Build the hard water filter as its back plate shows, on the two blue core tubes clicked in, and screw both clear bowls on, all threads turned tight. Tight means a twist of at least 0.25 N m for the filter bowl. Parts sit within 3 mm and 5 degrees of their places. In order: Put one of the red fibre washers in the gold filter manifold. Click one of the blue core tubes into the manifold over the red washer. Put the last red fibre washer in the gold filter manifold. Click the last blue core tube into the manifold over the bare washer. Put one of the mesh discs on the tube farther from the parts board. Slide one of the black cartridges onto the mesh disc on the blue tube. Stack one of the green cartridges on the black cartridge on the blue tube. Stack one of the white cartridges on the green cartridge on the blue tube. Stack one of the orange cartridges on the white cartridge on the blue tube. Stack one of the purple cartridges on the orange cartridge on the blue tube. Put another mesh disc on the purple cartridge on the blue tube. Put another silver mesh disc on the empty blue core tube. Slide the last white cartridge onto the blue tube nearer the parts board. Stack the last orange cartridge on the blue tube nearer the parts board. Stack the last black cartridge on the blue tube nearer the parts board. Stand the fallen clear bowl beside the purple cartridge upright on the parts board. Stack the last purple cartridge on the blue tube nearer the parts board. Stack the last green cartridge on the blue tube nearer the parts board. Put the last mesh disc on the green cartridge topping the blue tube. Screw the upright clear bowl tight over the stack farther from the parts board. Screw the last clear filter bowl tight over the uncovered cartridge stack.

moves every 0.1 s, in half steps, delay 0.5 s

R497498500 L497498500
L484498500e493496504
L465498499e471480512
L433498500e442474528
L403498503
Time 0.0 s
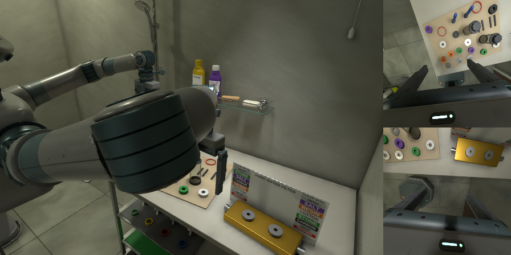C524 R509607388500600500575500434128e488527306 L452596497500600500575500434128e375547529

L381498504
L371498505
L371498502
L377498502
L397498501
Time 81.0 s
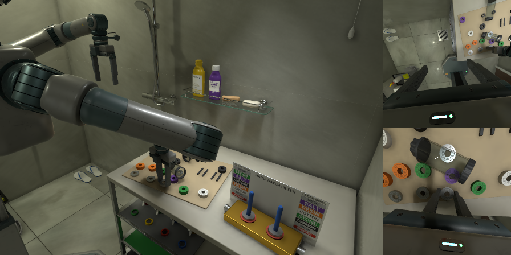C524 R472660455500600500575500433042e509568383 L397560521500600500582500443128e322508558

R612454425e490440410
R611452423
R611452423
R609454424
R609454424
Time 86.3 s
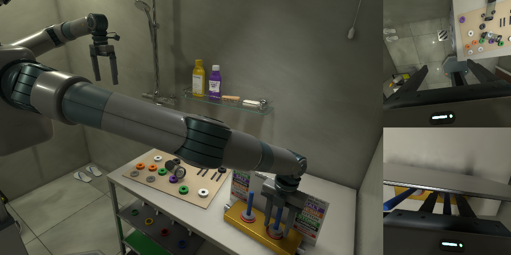C524 R576656387500600500575500433055e507551351 L397559521500600500582500443128e322508558

R493364507
R491358516
R485362532
R480370550500498500505e504472502
R471388573e510480518
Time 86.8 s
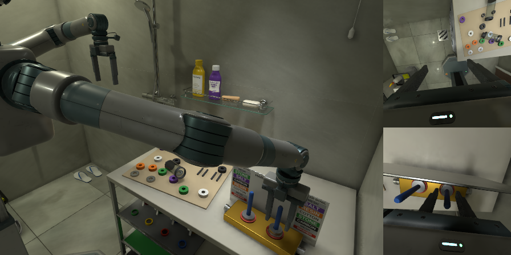C524 R576645387500600500575500433055e506546347 L397559521500600500582500443128e322508558

R466408597e516488536
R458436615499498501500e521494551
R454460626499496501500
R452484630
R452502633
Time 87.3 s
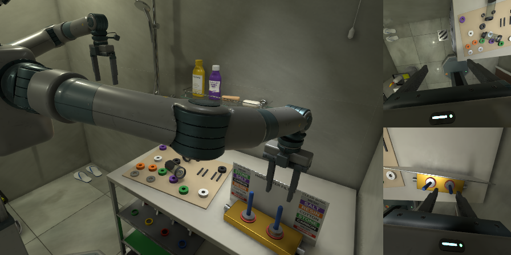C524 R573618394501600500575499434060e505539343 L397559521500600500582500443128e322508558

R451518632501498501500
R452530630
R454538629501496499500
R454544629
R453546627
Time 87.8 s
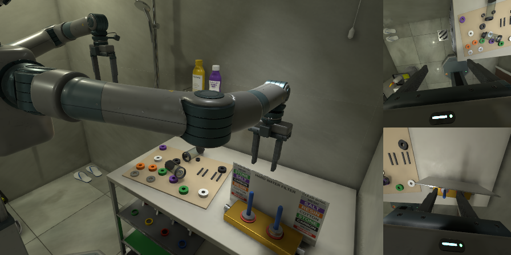C524 R566610417500600499576499435060e509538351 L397560521500600500582500443128e322508558

R454550626500498500500
R454550626e503530612
R456552625501496501500e497528612
R456558619
R459568614
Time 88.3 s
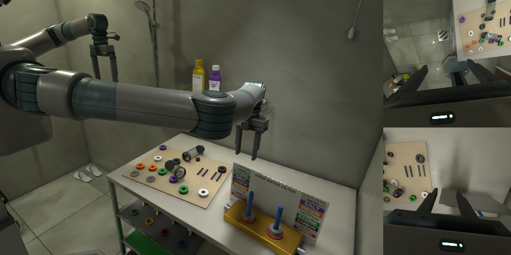C524 R556618446500600499577499437060e513544372 L397559521500600500582500443128e322508558

R463584603501498499500
R468598587
R473610566
R482612546
R487594525
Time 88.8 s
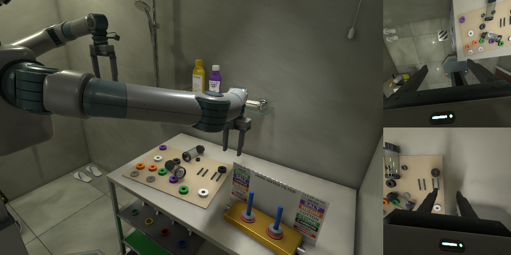C524 R547630472499600499578500438060e513551395 L397559521500600500582500443128e322508558

R494570511
R496540504
R497518500
hold
hold
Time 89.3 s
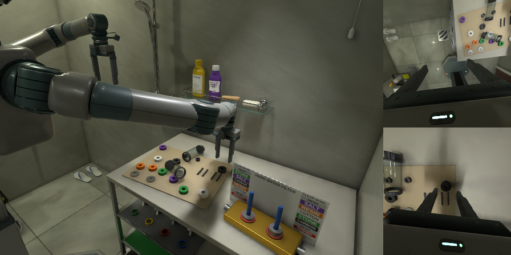C524 R543650485499600500579500439060e509560408 L397560521500600500582500443128e322508558

hold
hold
hold
hold
R499496499
hold
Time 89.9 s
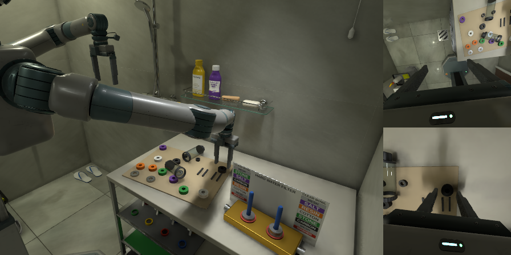C524 R543657486500600500579500439060e507565412 L397559521500600500582500443128e322508558

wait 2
R497514500e493504517
R499530499
R499540499
R497540497
R496528498
R497512500
hold
R499498499500498500478
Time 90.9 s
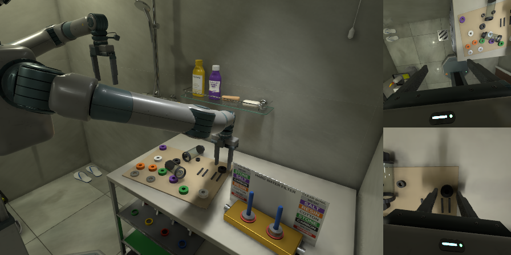C524 R543660486500600500579500438060e506566413 L397559521500600500582500443128e322507558

hold
hold
hold
hold
R496496498499500499496
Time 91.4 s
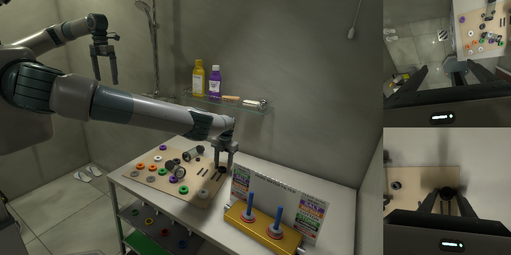C524 R543665486500600500579500439048e505569414 L397559521500600500582500443128e322507558

hold
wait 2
R497472497
R501444492
R507410475
R511390455501502501500
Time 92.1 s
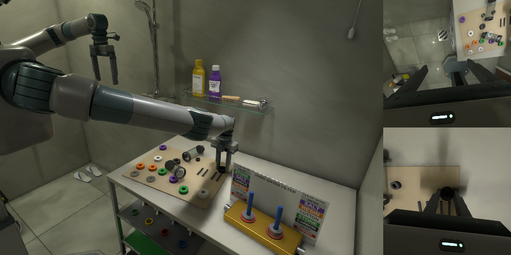C524 R543665486500600500579500439041e505569415 L397559521500600500582500443128e322507558

R520384429e532438418
R525388411
R529394400500502500500
R529400394
R532400391499502501500
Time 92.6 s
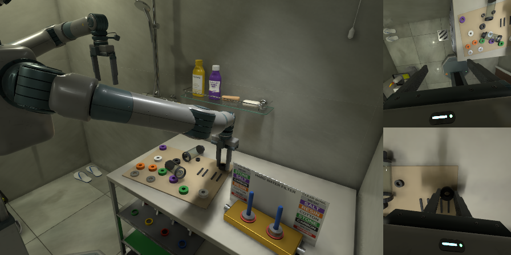C524 R544656484501600499579499439041e508563408 L397560521500600500582500443128e322507558

R532404391499502501500
R532408389
R534414384499502501500
R537420379500504500500
R537426376
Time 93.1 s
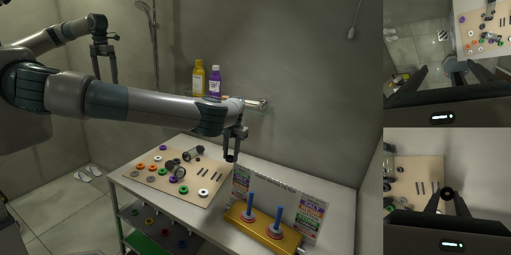C524 R550634465501600500578500438041e513551386 L397559521500600500582500443128e322508558

R538436371
R539444369500502500500
R541454365
R542464364499504501500
R542476361
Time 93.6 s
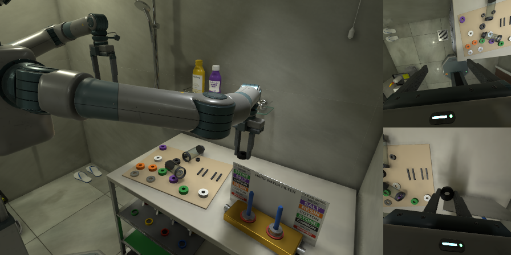C524 R558617442500600500577500437041e512543367 L397559521500600500582500443128e322508558

R542490361499504499500
R539518366
R536546377499502499500
R527578404
R518596433499502499500
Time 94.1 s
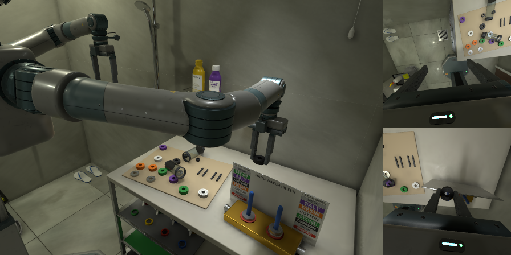C524 R566607417500600501576501436041e509539353 L397559521500600500582500443128e322508558

R509592462
R504572480e508510512
R501542492
hold
hold
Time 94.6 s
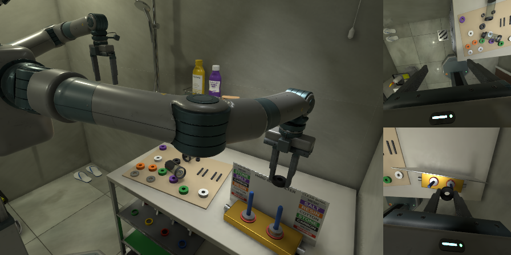C524 R574613391500600500575501434041e505538342 L397559521500600500582500443128e322508558

hold
hold
hold
R496508501
R496520501
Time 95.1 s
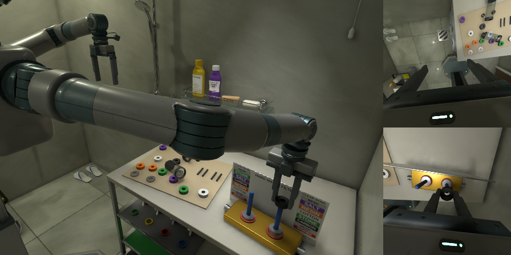C524 R576627387500600500575500434041e505540342 L397560521500600500582500443128e322508558

R496536501
R496546501
R497566500
R497582500
R496590498
R497588500
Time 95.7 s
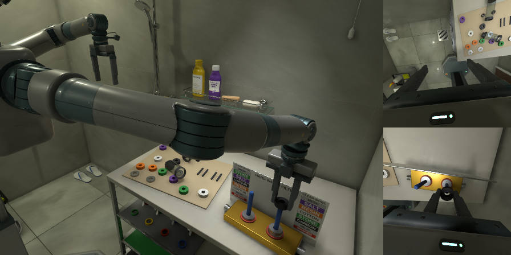C524 R576629387500600500575500434041e505541343 L397559521500600500582500443128e322508558

R497570497
R497550500500500500514
R497528497
R497512500
hold
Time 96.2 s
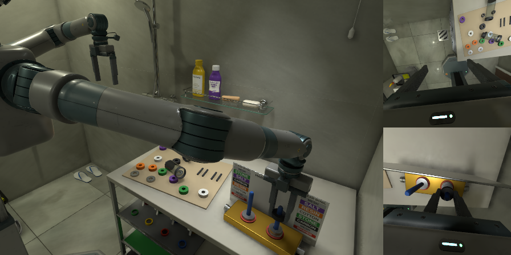C524 R576645387500600500575500434041e507546348 L397559521500600500582500443128e322508558

hold
hold
R497472500
R497446500
R494408500
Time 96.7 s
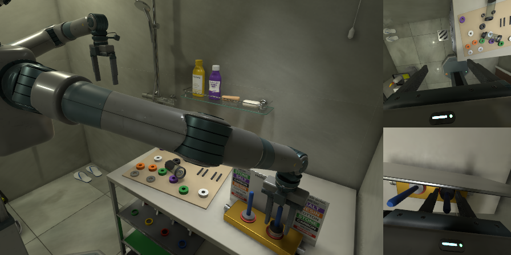C524 R576654386500600500575500433055e507550350 L397559521500600500582500443128e322508558

R486382499
R467370499500498500500
R445376501500496500505
R413410502
R388446509500494500500
R370482522501492501500
